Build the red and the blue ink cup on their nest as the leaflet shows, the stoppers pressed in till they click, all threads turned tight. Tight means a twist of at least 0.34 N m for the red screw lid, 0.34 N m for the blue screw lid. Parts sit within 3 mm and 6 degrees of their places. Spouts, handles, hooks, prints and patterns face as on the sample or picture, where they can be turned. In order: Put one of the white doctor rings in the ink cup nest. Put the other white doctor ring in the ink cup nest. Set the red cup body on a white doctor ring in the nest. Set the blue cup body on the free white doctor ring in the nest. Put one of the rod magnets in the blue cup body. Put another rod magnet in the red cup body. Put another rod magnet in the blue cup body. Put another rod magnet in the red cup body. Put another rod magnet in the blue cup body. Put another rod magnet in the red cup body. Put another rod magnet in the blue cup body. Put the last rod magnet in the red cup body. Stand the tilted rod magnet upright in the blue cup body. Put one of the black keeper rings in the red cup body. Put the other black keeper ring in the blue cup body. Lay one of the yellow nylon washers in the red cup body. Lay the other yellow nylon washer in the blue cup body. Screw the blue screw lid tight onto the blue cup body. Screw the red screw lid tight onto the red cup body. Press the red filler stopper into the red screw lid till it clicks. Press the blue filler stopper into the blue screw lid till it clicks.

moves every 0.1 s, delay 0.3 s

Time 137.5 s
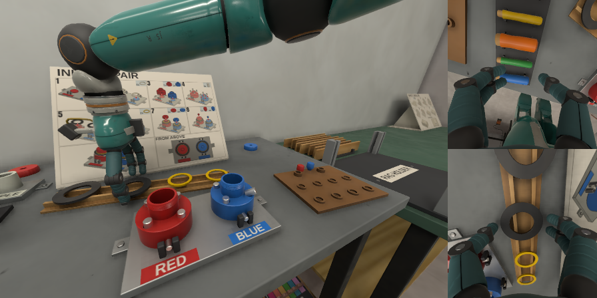C520 R449542316498600506471494596081t500450645i512548646m488548647e525470307 L415524268499600499575502566054t500536646i512465646m488465646e375462206 E477520

R501500500500500500500
R500500500
hold
R501498500500501500500t500504500i500496500m500496500
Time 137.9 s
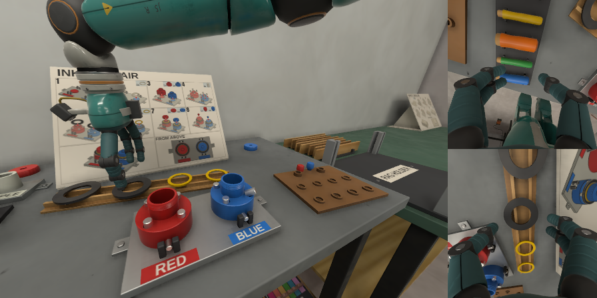C520 R450537316498600507471493596081t500450645i512548646m488548647e526467308 L415524268499600499575502566054t500536646i512465646m488465646e375462206 E477520

R510487499500505500500t500512500i500488500m500488500
R521477498500510500500i500488500m500488500
R534479497500516501500t500509500i500488500m500488500
R544488496500520500500t500511500i500488500m500488500
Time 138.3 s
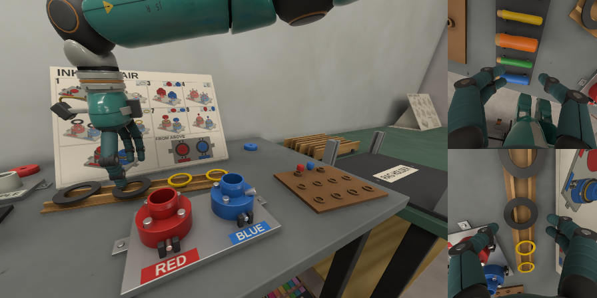C520 R452534316499600507474493596073t500454645i512544646m488545647e527466308 L415524268499600499575502566054t500536646i512465646m488465646e375462206 E477520

R550494496499523500500t500511500i500488500m500488500
R553497496499524500500t500511500i500488500m500488500
R554498496499525500500t500512500i500488500m500488500
R555498496499525500500i500493500m500493500
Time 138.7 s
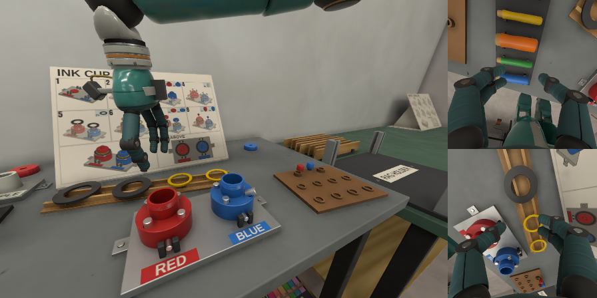C520 R469528315500600507502493600045t500468645i512530647m488530647e545460314 L415524268499600499575502566054t500536646i512465646m488465646e375462206 E477520

R554498496500525500500t500503499i500497499m500497499
R553498496500524500500t500502500i500497500m500497500
R547499497499522499500i500499500m500498500e542492493
R539499497499519499500t500505499i500496499m500496499
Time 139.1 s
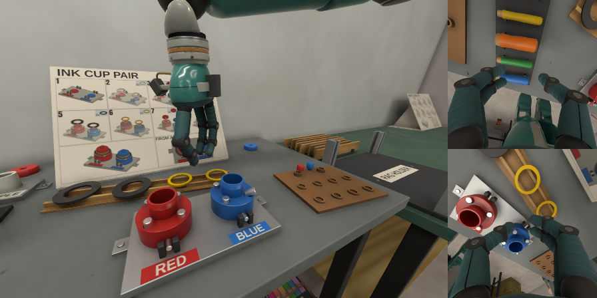C520 R493526314502600507539493592024t500479645i512520646m488520647e567457315 L415524268499600499575502566054t500536646i512465646m488465646e375462206 E477520

R527498498500513500500t500502500i500498500m500498500
R517499499500508500500i500499500
R507500500t500503499i500497499m500497499
R502500500t500500501i500500501m500499500
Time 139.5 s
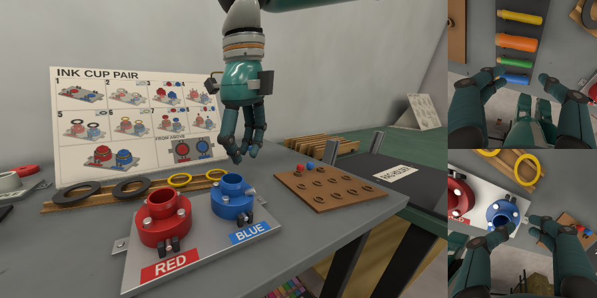C520 R511526313504600506563493577018t500482645i512517646m488517646e583455312 L415524268499600499575502566054t500536646i512465646m488465646e375462206 E477520

Rt500503499i500498499m500498499
Rt500499500i500501500m500500501
Rt500500501i500500501m500501501 B499500500
Rt500499501i500501501 B490500500
B476500500
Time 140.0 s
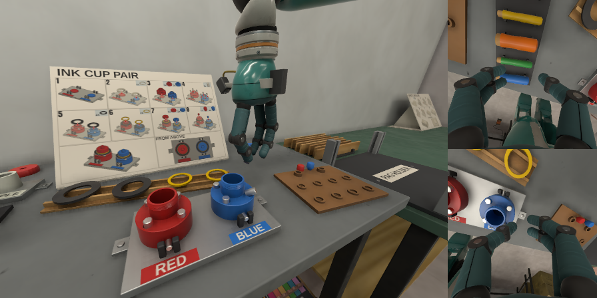C520 R513526313505600506565493576015t500483644i512515646m488515646e585454311 L415523268499600499575502566054t500536646i512465646m488465646e375462206 E477520

B466500500
B465500500
B476500500
hold
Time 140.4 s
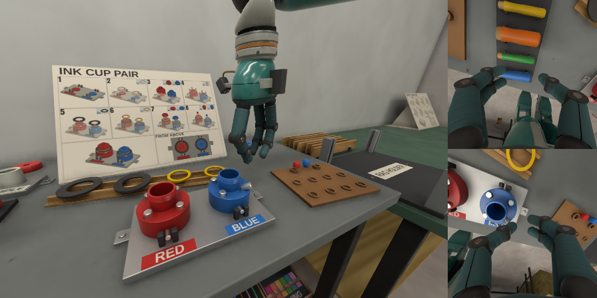C520 R515527307505600505566493575017t500482645i512516647m488516647e587456304 L417525264499600499576502565054t500536646i512465646m488465646e376463202 E477520

hold
hold
hold
hold
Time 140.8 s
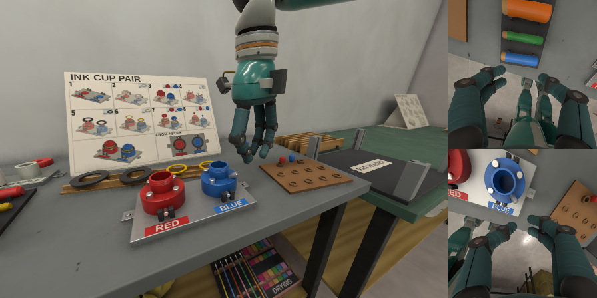C520 R509525317505600506566493575017t500482645i512516647m488516647e582454314 L411523273499600499576502565054t500536646i512465646m488465646e370462211 E477520

hold
hold
hold
hold
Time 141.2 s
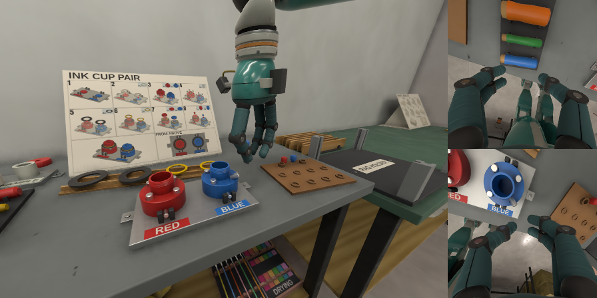C520 R510525315505600506566493575017t500482645i512516647m488516647e582454313 L412522272499600499576502565054t500536646i512465646m488465646e371461210 E477520

hold
R500501500501500503500
R500503500502500507500
R502505499503499512500
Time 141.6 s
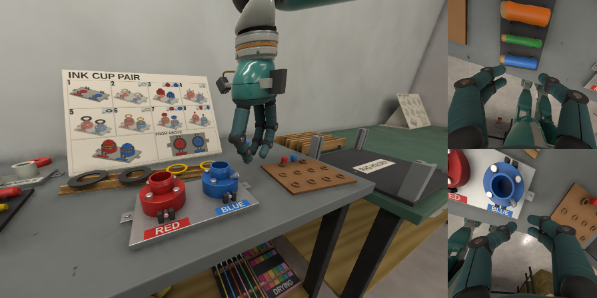C520 R511525317505600506565493576017t500482645i512516647m488516647e583454316 L414523273499600499575502566054t500536646i512465646m488465646e373462211 E477520

R503507499504499517500
R503509499506499522500
R502510499507499524500
R502510499507499525500
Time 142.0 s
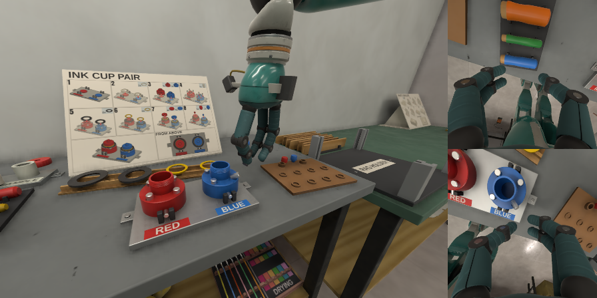C520 R511527317487599510565501576017t500482645i512516647m488516647e593456312 L414523273499600499575502566054t500536646i512465646m488465646e373462211 E477520

R502511499507499526500
R502511499507499526500
R502510499507499525500
R501509499506499522500
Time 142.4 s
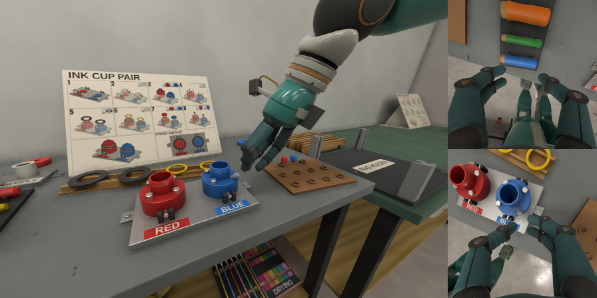C520 R510531315452586520562517577017t500482645i512516647m488516647e611459298 L412523272499600499576502565054t500536646i512465646m488465646e371461210 E477520

R501509499505498519500
R500507499504498514500
R500504499503499509500
R500502500501500505500
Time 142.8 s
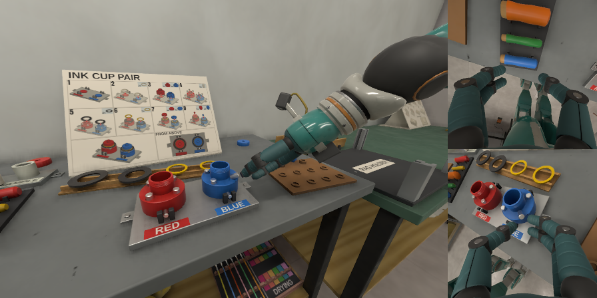C520 R510534315426563525553530579017t500482645i512516647m488516647e620464289 L412523272499600499576502565054t500536646i512465646m488465646e371461210 E477520

R500501500
hold
hold
R499500501
